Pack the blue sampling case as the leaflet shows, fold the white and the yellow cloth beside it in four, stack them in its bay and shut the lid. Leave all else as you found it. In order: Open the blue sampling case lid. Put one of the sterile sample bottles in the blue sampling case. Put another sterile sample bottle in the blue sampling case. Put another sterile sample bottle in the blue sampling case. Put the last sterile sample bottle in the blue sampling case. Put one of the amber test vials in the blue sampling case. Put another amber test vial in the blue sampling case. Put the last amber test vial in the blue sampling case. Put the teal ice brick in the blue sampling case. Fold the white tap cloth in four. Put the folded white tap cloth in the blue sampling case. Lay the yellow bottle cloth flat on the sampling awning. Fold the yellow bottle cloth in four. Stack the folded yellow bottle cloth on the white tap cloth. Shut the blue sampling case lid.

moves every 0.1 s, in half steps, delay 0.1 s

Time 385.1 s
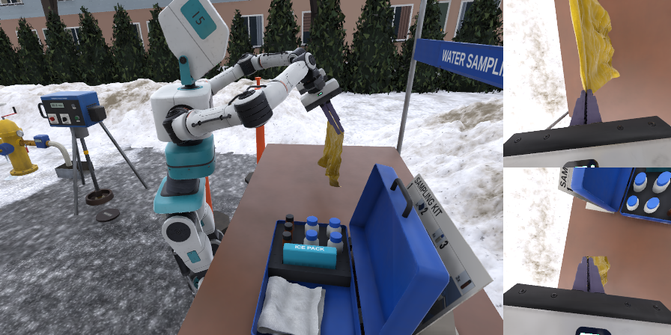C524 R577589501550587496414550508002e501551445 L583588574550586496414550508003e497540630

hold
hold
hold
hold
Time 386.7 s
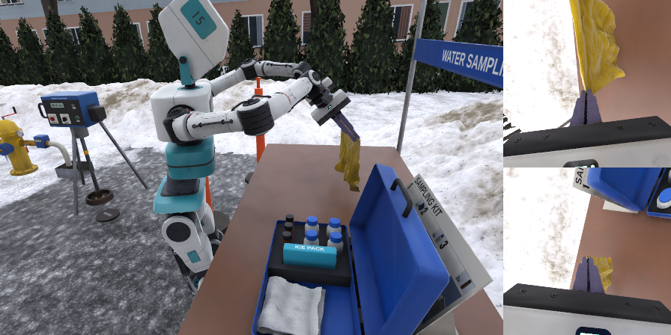C524 R591597500565576494424565506002e503556444 L598596573565576494425565507003e500545628

R464548499501502514500e496506492 L464548503501500514500e498504510
R452538502501502518500e494498492 L452538506503498518500
R446530504501500518500 L444530508503498520500
R442528502501500520500 L442528506503500520500
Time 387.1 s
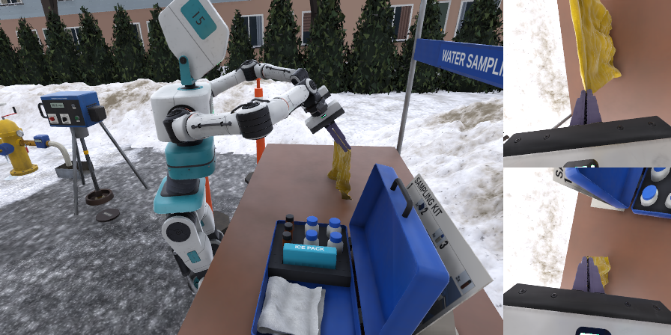C524 R583606500557582495418557507002e502558442 L590606573557582495418557507003e499547631

R440528502503500520500 L442526506503500520500
R442528504503502520500 L440528506503500520500
R442530502501502518500 L442530506503500518500e493498514
R444532504501500518500 L444534508501500518500e493498514
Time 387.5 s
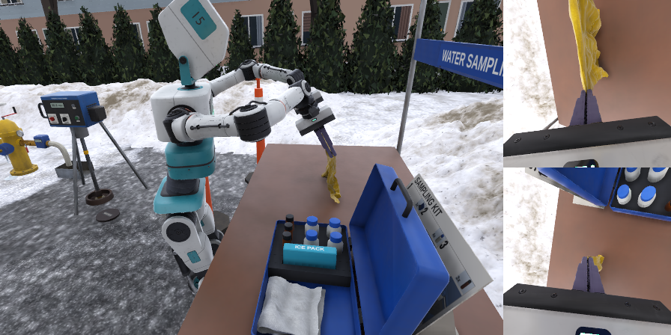C524 R571612501545589496411546508002e500559440 L577612574545589496411546508003e498547634

R446536502501500516500 L444536506501500518500
R446536502501500516500 L444536506503500516500
R446536502501500518500 L446536506503500516500
R446536504501502518500 L446538508503498516500
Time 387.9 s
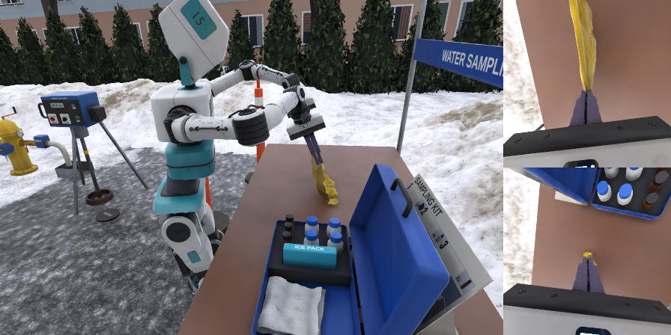C524 R559619502535594498407535508002e499561438 L565619576535594497407535509003e497547637

R448538504501502516500 L446538508503498516500
R448538502499500516500 L446538506503500516500
R448538502501500514500e496506492 L448538506501500516500e498506508
R448538502500500512500 L448538506501500514500
